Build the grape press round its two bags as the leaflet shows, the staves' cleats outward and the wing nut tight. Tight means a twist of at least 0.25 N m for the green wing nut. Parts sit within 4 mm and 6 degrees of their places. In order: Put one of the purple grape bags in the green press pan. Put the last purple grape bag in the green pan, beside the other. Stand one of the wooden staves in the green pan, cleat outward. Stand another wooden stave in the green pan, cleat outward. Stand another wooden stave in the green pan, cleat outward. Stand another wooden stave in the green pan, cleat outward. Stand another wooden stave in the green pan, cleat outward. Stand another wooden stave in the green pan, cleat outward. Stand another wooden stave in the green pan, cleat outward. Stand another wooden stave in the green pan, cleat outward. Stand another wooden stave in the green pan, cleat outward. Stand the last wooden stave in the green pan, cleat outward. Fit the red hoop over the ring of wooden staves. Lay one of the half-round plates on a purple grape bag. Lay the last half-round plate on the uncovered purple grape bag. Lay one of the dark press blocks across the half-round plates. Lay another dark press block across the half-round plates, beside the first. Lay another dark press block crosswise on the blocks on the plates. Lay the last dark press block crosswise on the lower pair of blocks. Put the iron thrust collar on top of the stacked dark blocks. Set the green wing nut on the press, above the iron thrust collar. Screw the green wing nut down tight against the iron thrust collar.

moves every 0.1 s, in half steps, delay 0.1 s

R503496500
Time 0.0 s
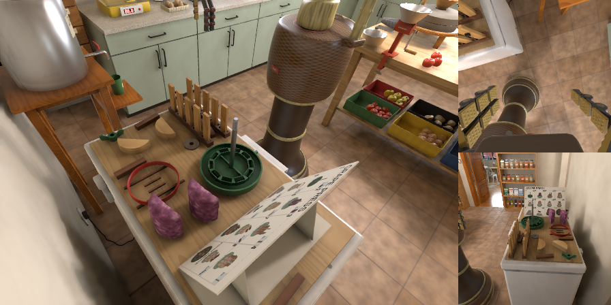C548 R476600537499600500454500589132e549456541

B502501500
B506505500
B513509500
B520514500
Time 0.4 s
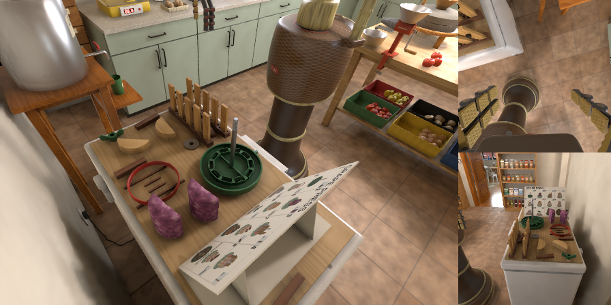C548 R475600536500600499454500589132e549456540

B526519500
B531523500
B535525501
B538528501
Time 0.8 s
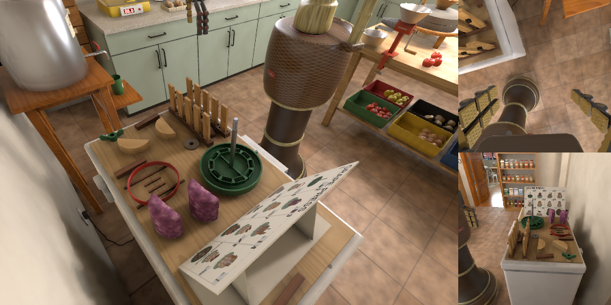C548 R469600523500600500454500589132e543456529

B540529501
B542530500
B541530500
R503498500 B539529500
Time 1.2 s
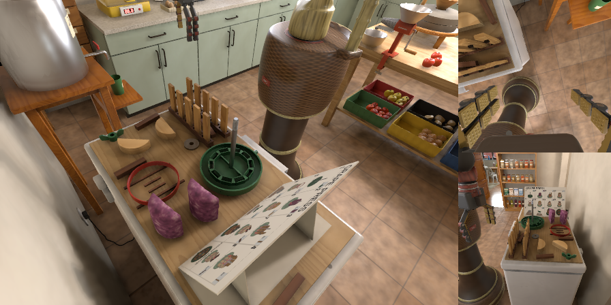C548 R459600503500600500454500589132e532456507

B536526501
B533523501
B528520500
B522516500
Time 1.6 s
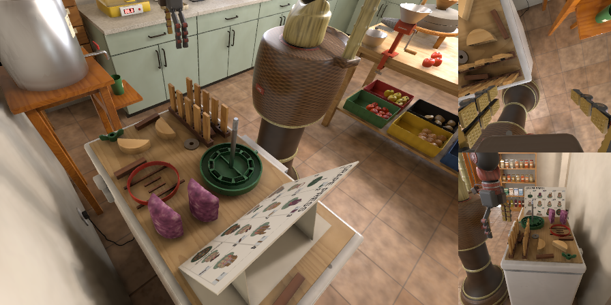C548 R452600490500600500454500589132e527455495

B516511500
B509506500
hold
hold
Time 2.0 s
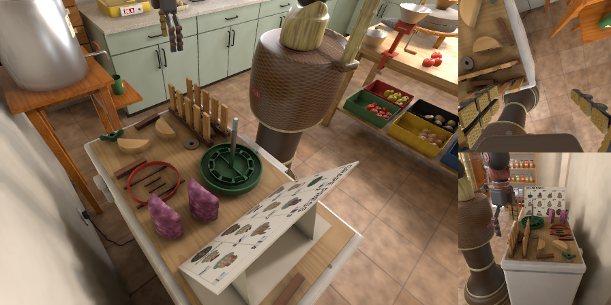C548 R449600483500600500454500589132e523455488

hold
hold
hold
hold
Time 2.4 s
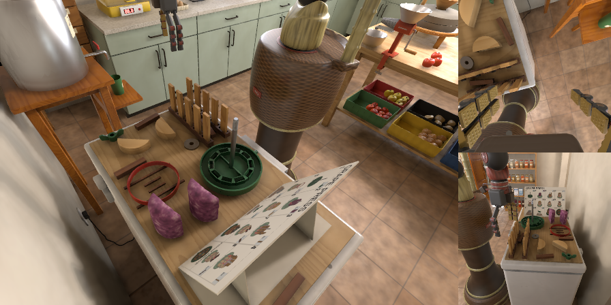C548 R449600484500600500454500589132e522455488

hold
hold
hold
R505500480500498500500
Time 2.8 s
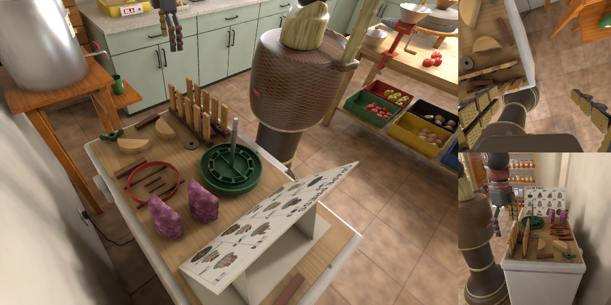C548 R449600484500600500454500589132e522456487

R508504456500496500500
R513510416500490500500
R517516388500488500500
R520518371500486500500
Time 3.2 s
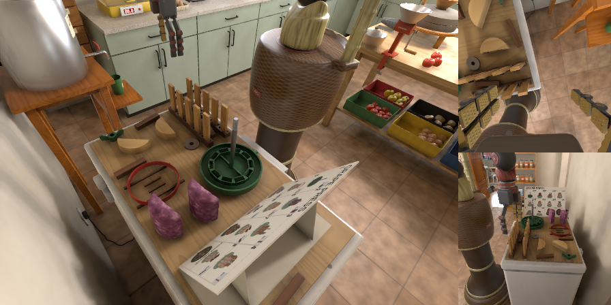C548 R450602473500600500450500587132e522456484

R519518368500486500500
R518518366499486501500
R518520366497486500500
R515520366497486500500
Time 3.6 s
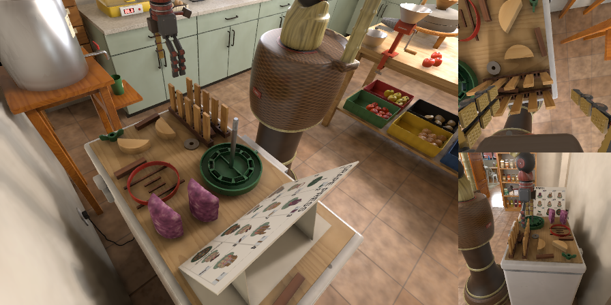C548 R454607446500600501442499582132e520459471

R514520368497486500500
R512520367497488500500
R515520366496488502500
R515520366496490502500
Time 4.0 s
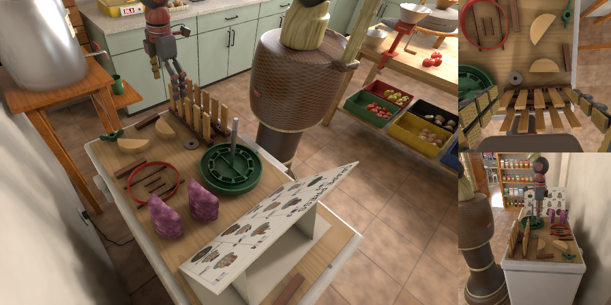C548 R456611418500600501435499576132e518465457

R514520368497490500500
R512522369497490500500
R511522368497490500500
R514522368497492500500
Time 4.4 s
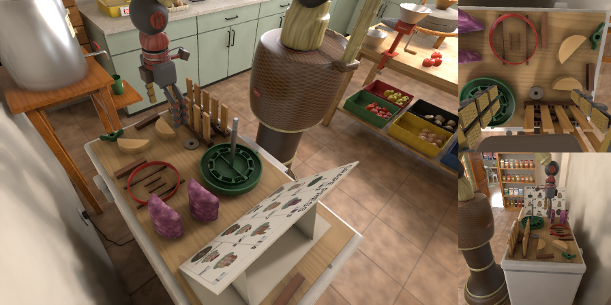C548 R460617388500600502429499571132e517475438

R514522368497492500500
R512522369497492500500
R512524369496492502500
R512526369496492502500
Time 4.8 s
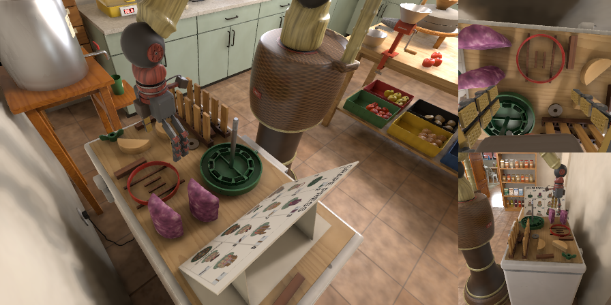C548 R462622364500600502426499567132e517484426

R514530371497492500500
R511532374497492500500
R509536382497494500500
R507532411496496502500
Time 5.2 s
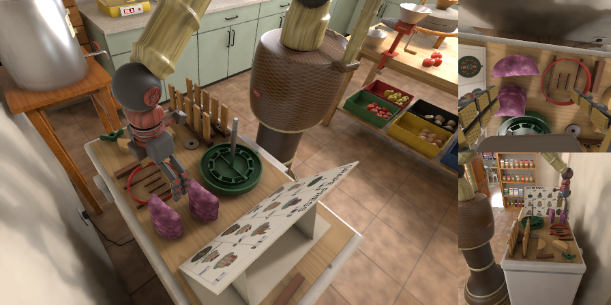C548 R465629338500600502423499563132e517500411

R505524442
R502508474
hold
hold
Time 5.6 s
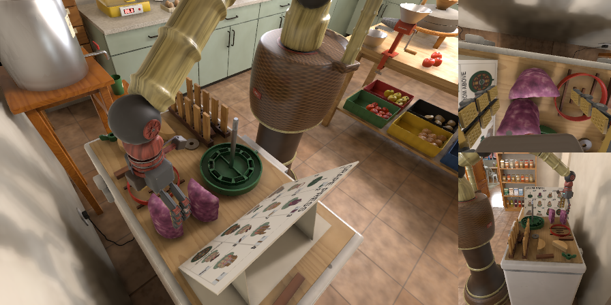C548 R466634327500600501422499562132e518512403

hold
hold
hold
hold
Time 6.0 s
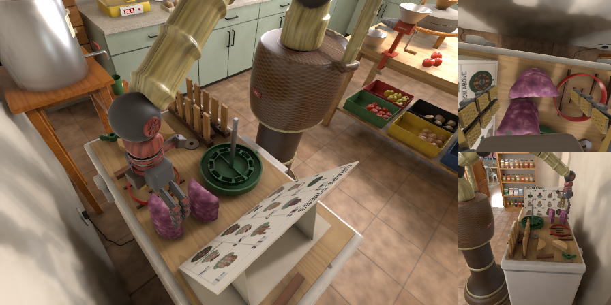C548 R465633327500600500422500562132e518512404

R502492504
hold
hold
hold
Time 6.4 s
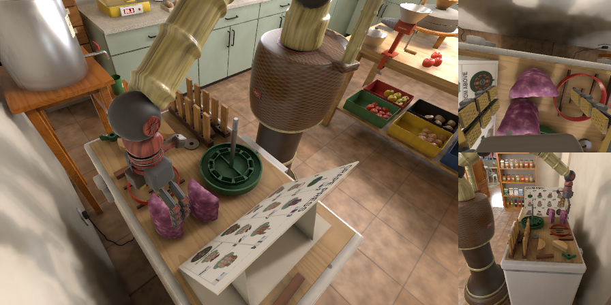C548 R465633327500600500422500562132e518512404

hold
R500496503
R502502504
R507512507
R510522507
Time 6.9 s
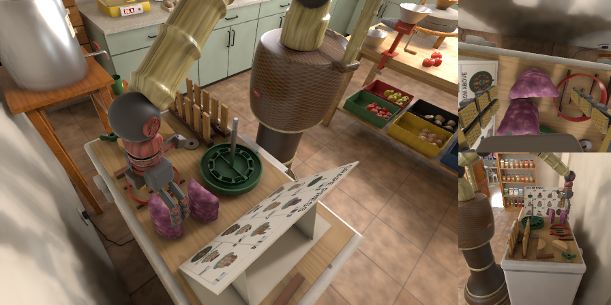C548 R465634327500600500422500562132e518512404

R507526504
R503520503
hold
R502498504
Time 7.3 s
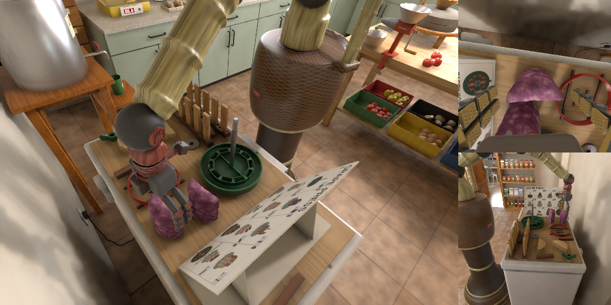C548 R466639327500600500422500562132e518515403

R503496506500500500461
hold
hold
hold
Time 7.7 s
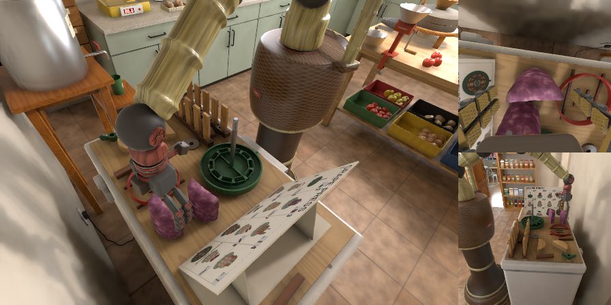C548 R466639327500600500422500562132e518515403

hold
hold
hold
hold
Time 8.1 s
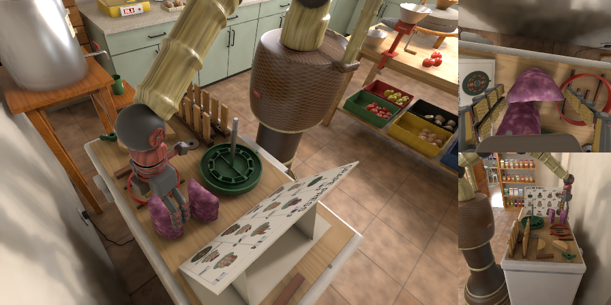C548 R466639327500600500422500562109e518515403

hold
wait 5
R502494504
hold
hold
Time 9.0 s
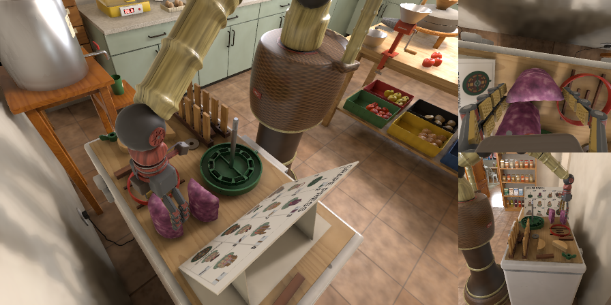C548 R466639327500600500422500562106e518515403

R502476504
R503452506
R506410503499496499500
R514380505499488499500
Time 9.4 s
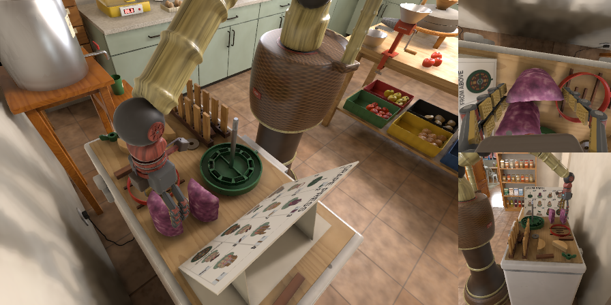C548 R467634327500600500422500562106e518512403

R527366506500476500500
R544370508500464500500
R563390512500448500500
R576408516500432500500
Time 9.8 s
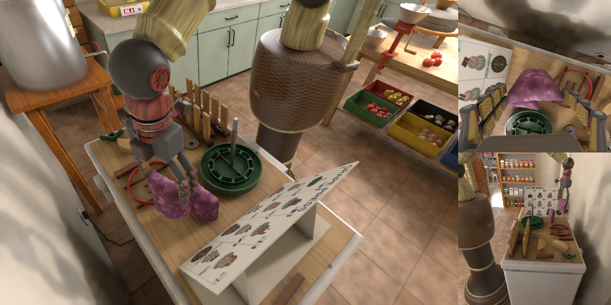C548 R475608329500600499409500541106e526491410

R594436525501416499500
R604454532501406499500
R609476544501400499500
R605490554501398499500
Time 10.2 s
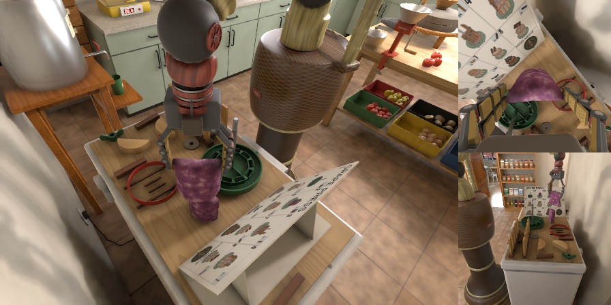C548 R492599333500600500401500488106e535480414

R601504567501398499500
R595514580501398499500
R588522593501398499500
R581526600501398499500
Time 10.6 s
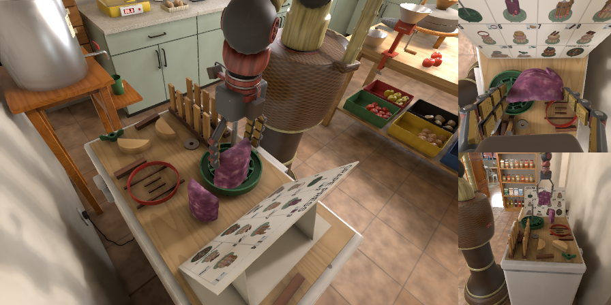C548 R512602347499600500433499425106e546469422

R569528605501400499500
R550532604503400497500
R523542601503400497500
R499554595501400499500
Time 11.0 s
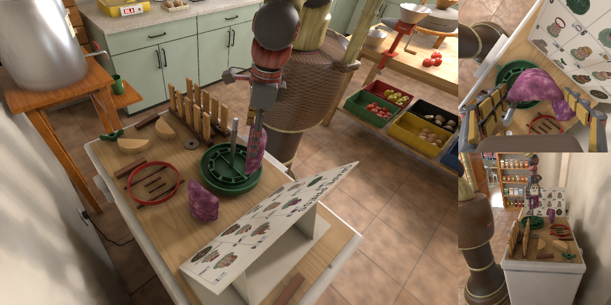C548 R524609367499600500498500400106e552462432

R477562583501408499500
R467560568501420499500
R469544548501442499500
R480526530500464500500
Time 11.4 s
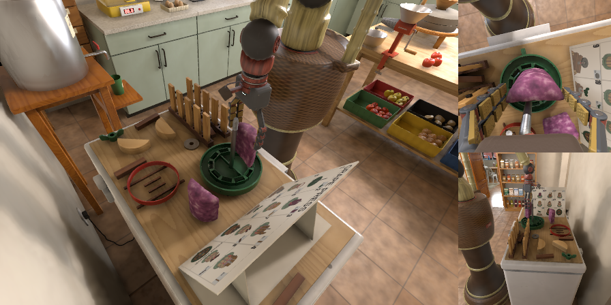C548 R519622382500600500556500417106e547465433

R492508514500484503500
Re490504488
R502494504500500500500
R500494503
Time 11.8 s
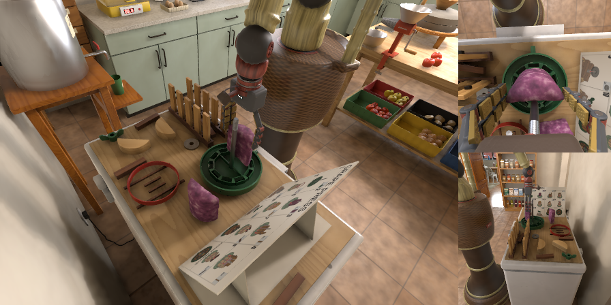C548 R518625385499600500565501424106e545466433

hold
hold
hold
R491502497500498500500
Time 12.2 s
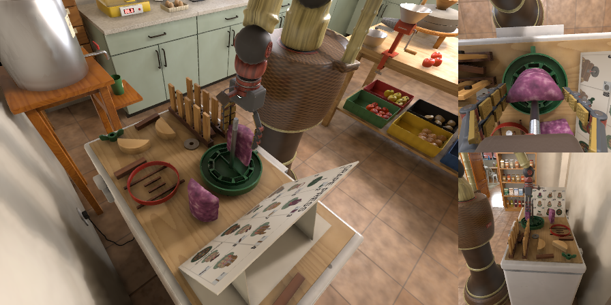C548 R517625385500600500565500424106e544466433

R486512492
R486520492500498500500
R494524497
R500522503
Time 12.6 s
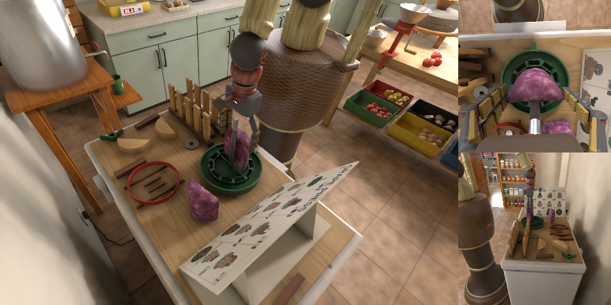C548 R515629383500600501566500425106e542469430

R500522503499500501513
R500514503
hold
hold
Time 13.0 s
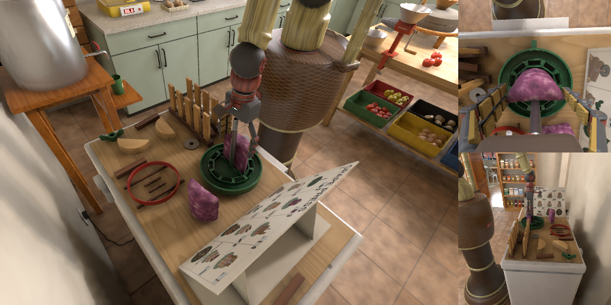C548 R515634383500600500566500425106e541473428

hold
hold
hold
hold
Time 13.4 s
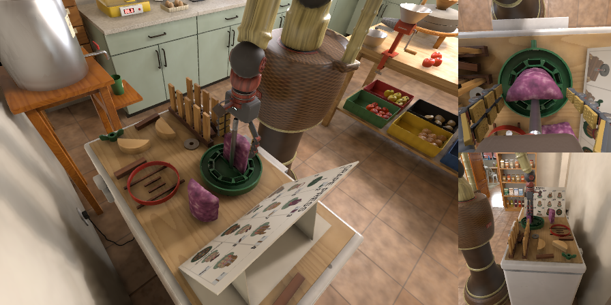C548 R515633383500600500566500425119e541472428

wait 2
R502480504
R503462503500502500500
R501458499500510500500
R500466494500524500512
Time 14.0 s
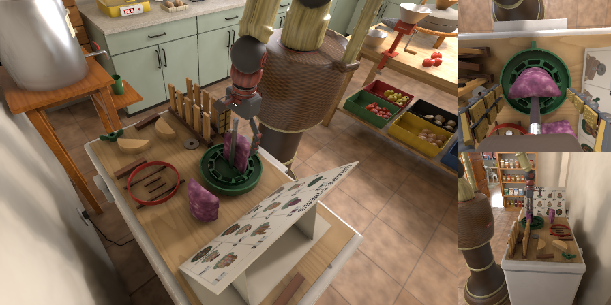C548 R515628383499600500564500423119e542469430

R497476483500550500500
R493478472500576500500
R493482466500594500500
R492482465500600500500
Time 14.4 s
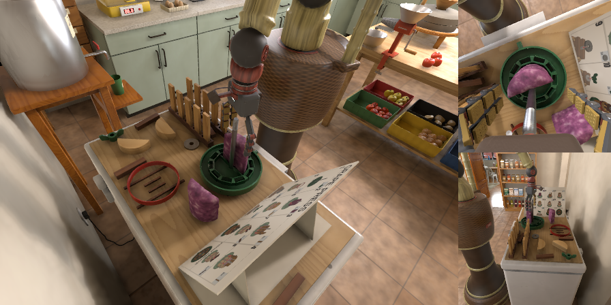C548 R514625379500600500530500405124e543468430

R493484466499602501500
R492484465499602501500
R490486464499602501500
R487488461497602500500
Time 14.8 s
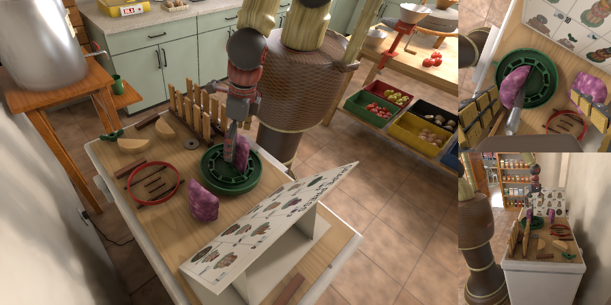C548 R512622370500600500452500412131e543470427

R484492458499602501500
R479496455500602500500
R469506449500602500500
R458514442499602501500
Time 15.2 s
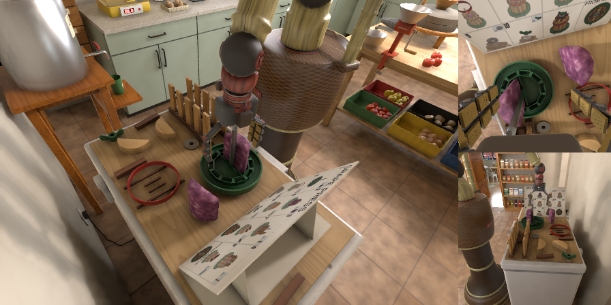C548 R508621362500600500409500458131e542472424

R448522435499602501500
R445528433499600501500
R445534435499594501500
R453538442499586501500
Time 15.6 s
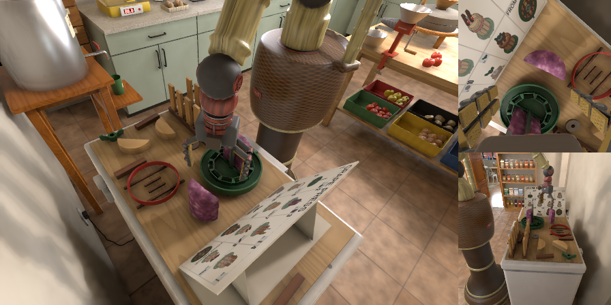C548 R498627348500600501404500528131e536483415

R466532460497564503500
R478522477497540503500
R490508493
R497498500497504500500
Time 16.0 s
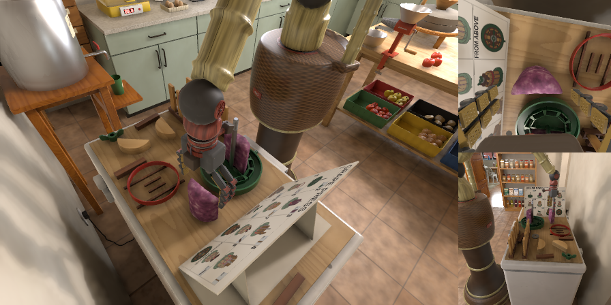C548 R491634340500600501423499564131e531493409

hold
hold
R500498503
hold
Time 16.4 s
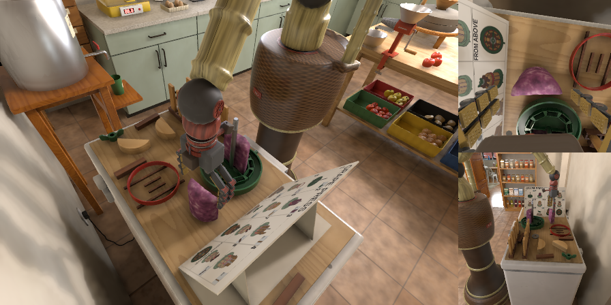C548 R491633340500600500423500564131e530494409

hold
hold
R501496501
hold
hold
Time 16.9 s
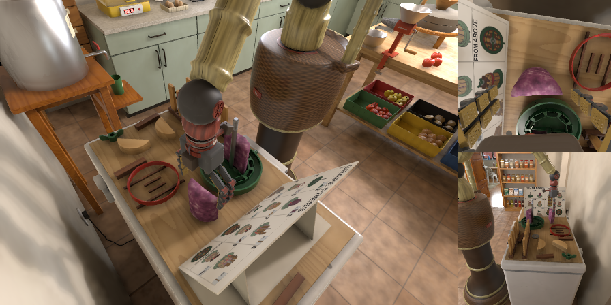C548 R491634339500600500423500564131e530494409

hold
R499504507500502500500
R499512510500504500500
R499522510
R499522504
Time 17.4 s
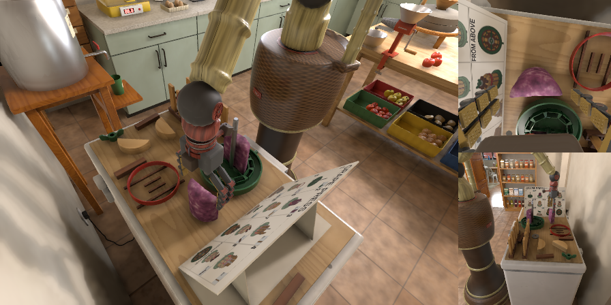C548 R491636340500600500424500565131e529496408

R500516503
hold
hold
R503494503500500500462
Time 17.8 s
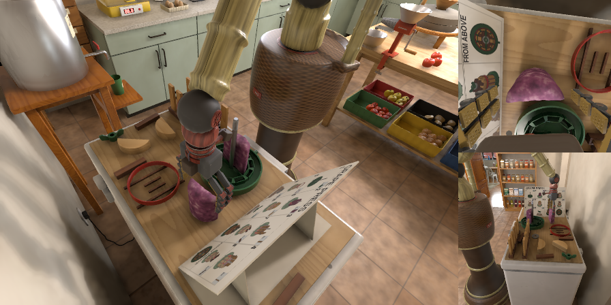C548 R490639340500600500424500565131e529497407

hold
hold
hold
hold
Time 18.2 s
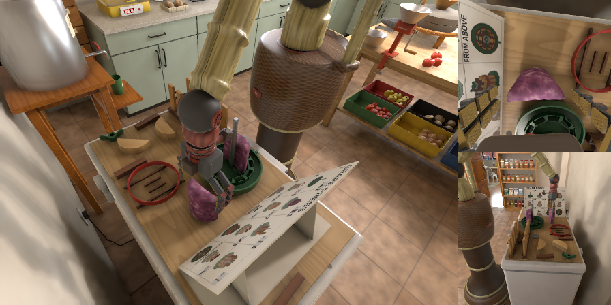C548 R491639340500600500424500565131e529498407

hold
hold
hold
hold
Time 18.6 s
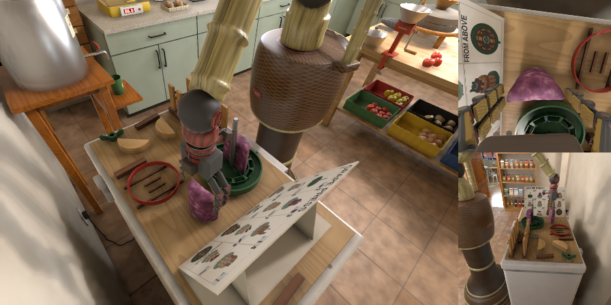C548 R491639340500600500424500565107e529497407

hold
hold
hold
R502482507
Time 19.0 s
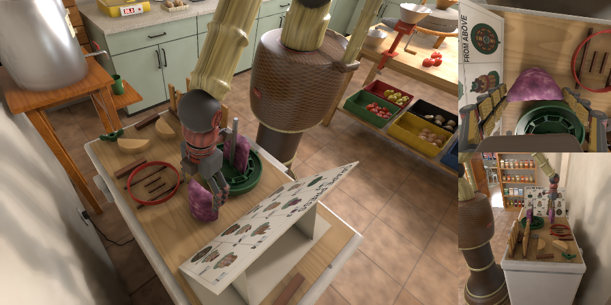C548 R491639340500600500424500565106e529497407

R503464514499502501500
R510436536499508501500
R521418566500514500500
R536420594500516500500
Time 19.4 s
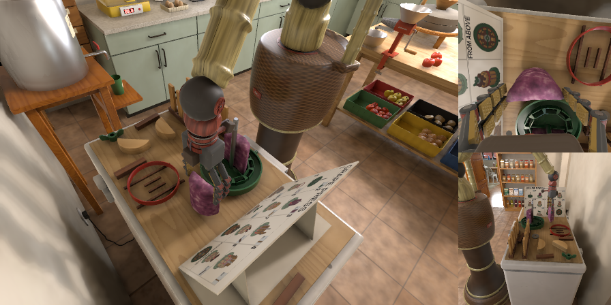C548 R492632345499600500426500568106e531492410

R545438610500516500500
R552470617501514499500
R551492610501510499500
R541508585504506498500
